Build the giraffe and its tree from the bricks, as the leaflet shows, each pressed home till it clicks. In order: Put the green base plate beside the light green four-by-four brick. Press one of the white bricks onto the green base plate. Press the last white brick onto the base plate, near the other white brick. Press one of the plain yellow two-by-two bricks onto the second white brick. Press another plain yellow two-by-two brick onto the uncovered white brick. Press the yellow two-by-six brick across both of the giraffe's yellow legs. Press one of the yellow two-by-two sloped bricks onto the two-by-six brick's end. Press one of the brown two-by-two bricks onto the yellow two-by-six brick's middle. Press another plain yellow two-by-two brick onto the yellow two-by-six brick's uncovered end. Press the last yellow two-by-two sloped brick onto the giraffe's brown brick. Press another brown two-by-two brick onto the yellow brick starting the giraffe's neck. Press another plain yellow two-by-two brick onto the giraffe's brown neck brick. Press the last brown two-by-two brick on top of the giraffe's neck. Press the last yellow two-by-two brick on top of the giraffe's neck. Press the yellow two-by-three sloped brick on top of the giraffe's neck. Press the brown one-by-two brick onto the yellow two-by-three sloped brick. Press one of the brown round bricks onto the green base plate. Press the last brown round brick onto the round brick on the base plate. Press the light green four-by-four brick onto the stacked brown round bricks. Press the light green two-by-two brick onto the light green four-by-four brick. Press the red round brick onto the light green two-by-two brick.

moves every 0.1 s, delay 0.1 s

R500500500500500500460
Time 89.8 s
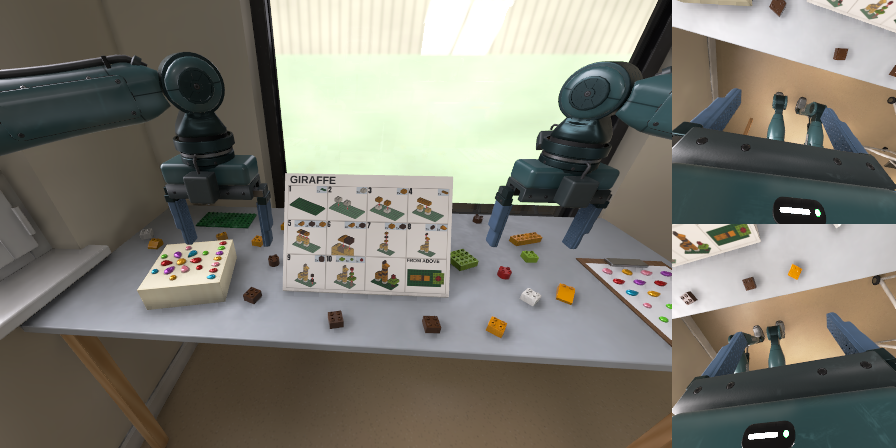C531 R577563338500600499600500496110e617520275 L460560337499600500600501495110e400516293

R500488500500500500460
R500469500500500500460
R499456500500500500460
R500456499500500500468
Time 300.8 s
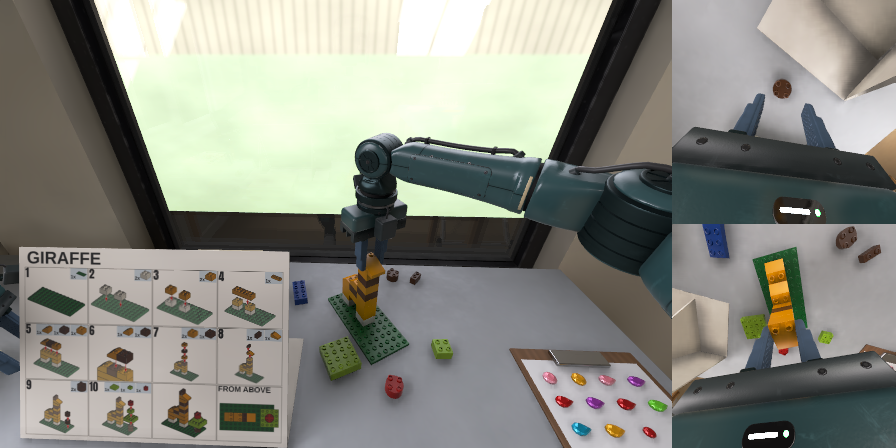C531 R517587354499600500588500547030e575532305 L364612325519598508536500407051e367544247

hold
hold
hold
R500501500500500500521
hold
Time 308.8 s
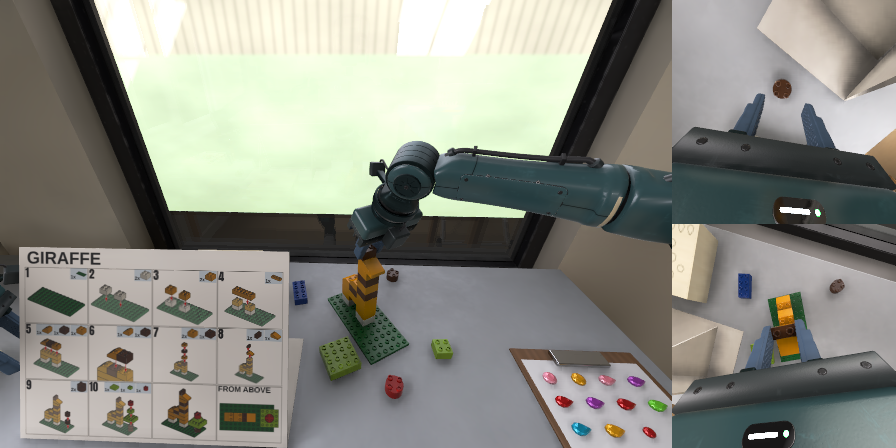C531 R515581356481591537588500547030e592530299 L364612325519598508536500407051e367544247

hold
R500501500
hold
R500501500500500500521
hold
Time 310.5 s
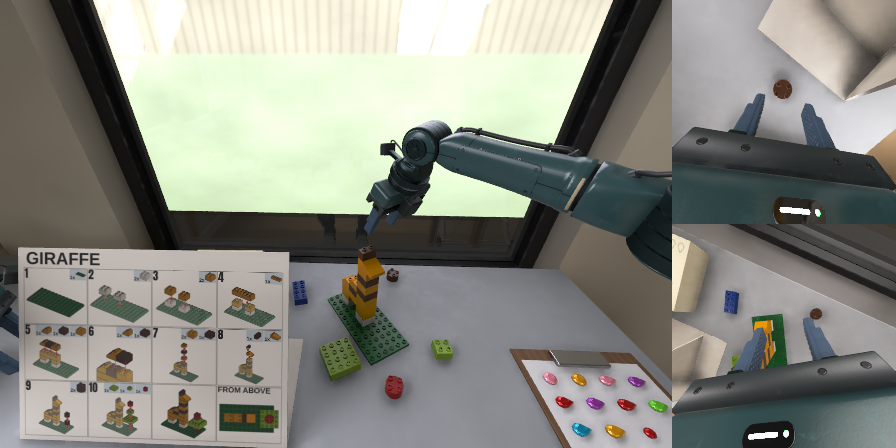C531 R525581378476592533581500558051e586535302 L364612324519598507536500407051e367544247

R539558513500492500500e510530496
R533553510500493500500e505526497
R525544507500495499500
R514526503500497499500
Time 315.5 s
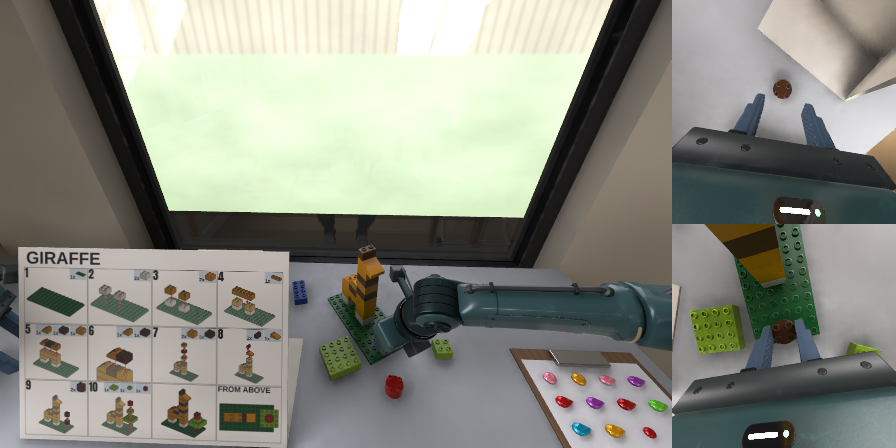C531 R525623337481591537589500546030e605554292 L364612325519598508536500407051e367544247

R501517499
hold
R501511499
R501504499e497496503
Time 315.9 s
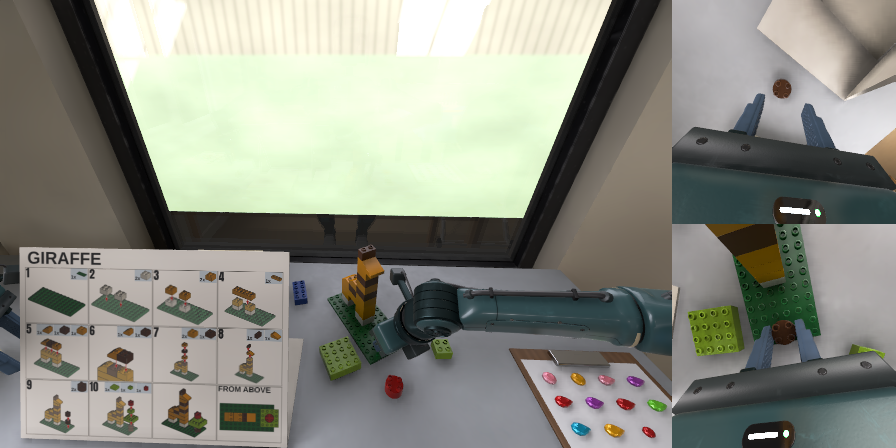C531 R525624337480590538589500546030e605555292 L364612325519598508536500407051e367544248

R501500499
hold
hold
hold
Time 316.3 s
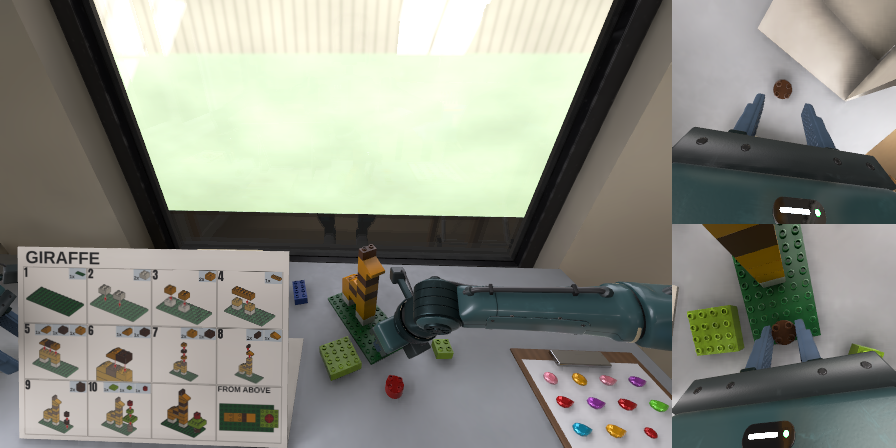C531 R526624336481591537589500546030e604554292 L364612324519598507536500407051e367544247

hold
L503515503
L506530505500499500500
R500500500 L507535505
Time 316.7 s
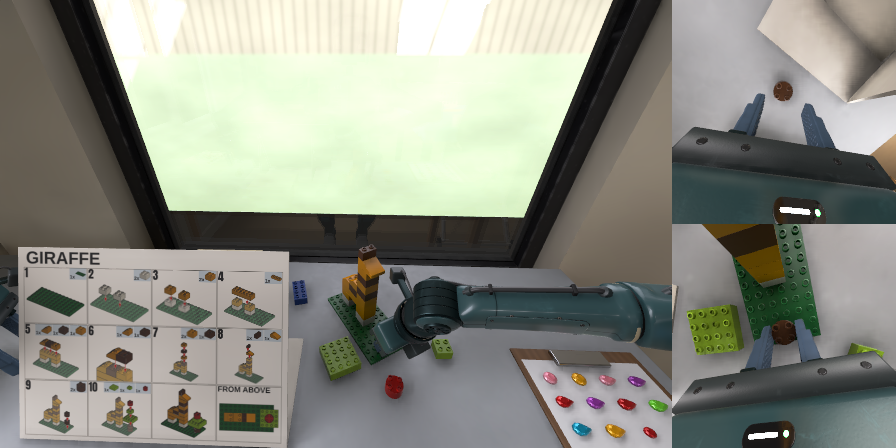C531 R525624336481591536589500546030e604554292 L365616325519598508536500407051e367545248

L505528503
L503517501
hold
hold
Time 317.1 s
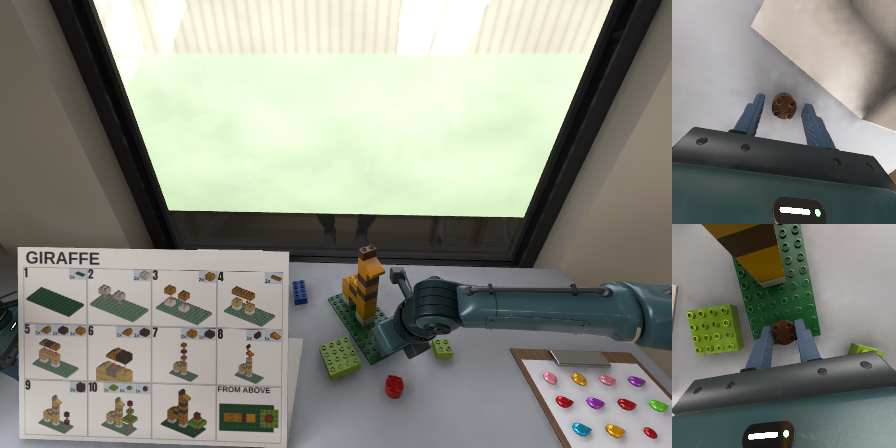C531 R526624336481591536589500546030e604554292 L367626326519598508537500407051e368546252

hold
hold
R500500500500501500540 L500500500500500500460
R500500500500501500540 L500500500500500500460
R500500500500500500540 L500500500500500500460
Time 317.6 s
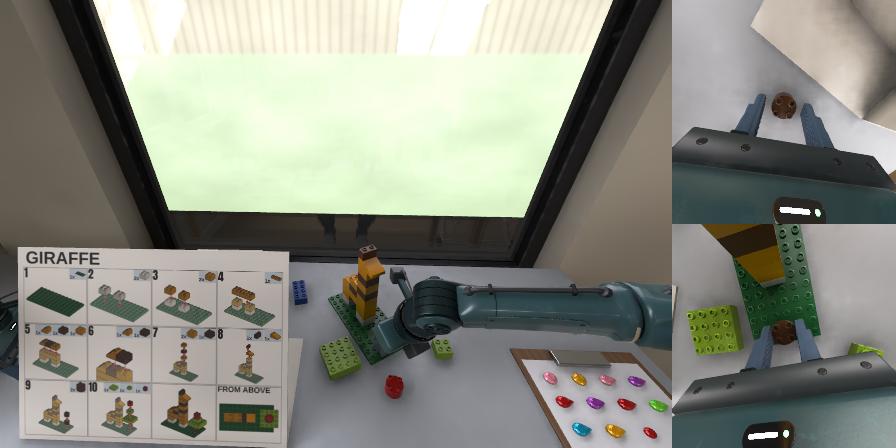C531 R526624336482591537589500545035e604554292 L367626326519598508537500407044e368546252

R500500500500500500540 L500500500500500500460
R500500500500500500535
hold
hold
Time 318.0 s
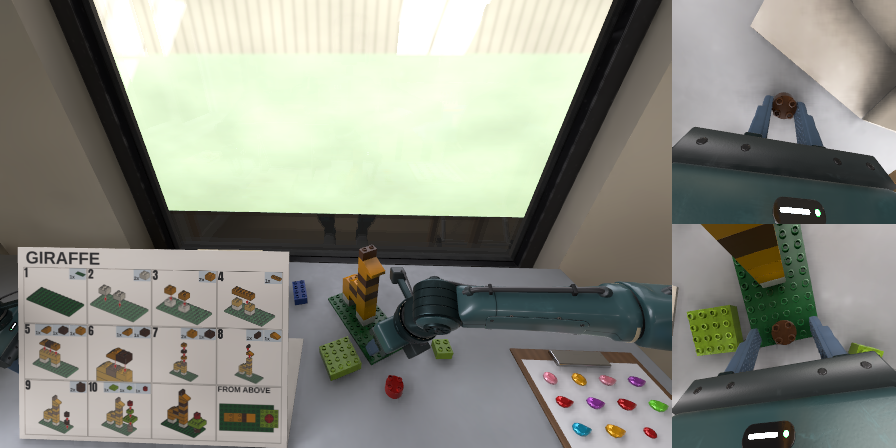C531 R526624336482591537589500545067e604554292 L367625326519598508537500407030e368546252

hold
R500497500 L500498500
R500485500 L497485499
R501471498499500499500 L495469498
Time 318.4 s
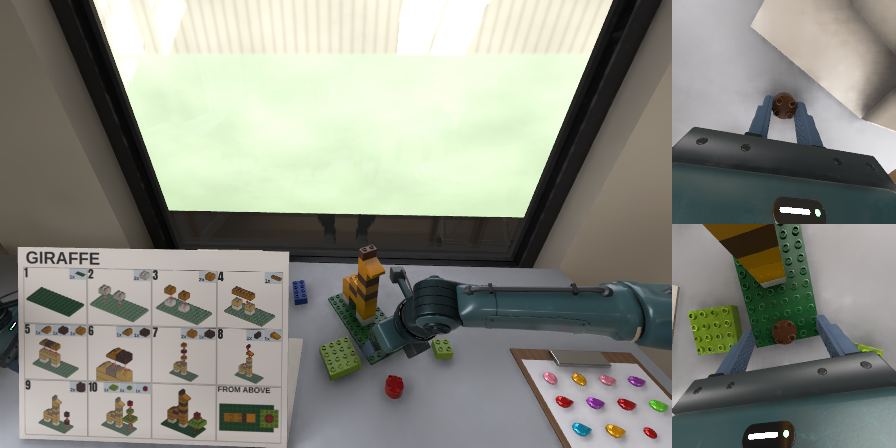C531 R525623336481591536589500545084e604554292 L367625326519598508537500407030e368546251

R503465485496501498500 L496453498
R505467470491502496500 L499441500
R509476455487503494500e506481497 L500434500
R511484445485503493500e506484497 L501433500
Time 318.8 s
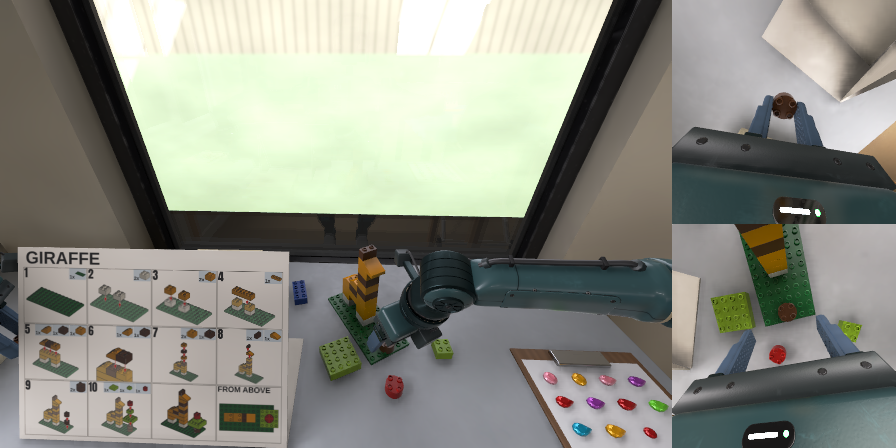C531 R527610328486595529590500544084e606547291 L366603326519598508537500407030e367544247

R512489440484503493500e505487496 L500432500e500495501
R512490440484503493500 L500430501e503493511
R511492449486503494500 L500431501499500499500e505489518
R508494461489502495500 L502435501
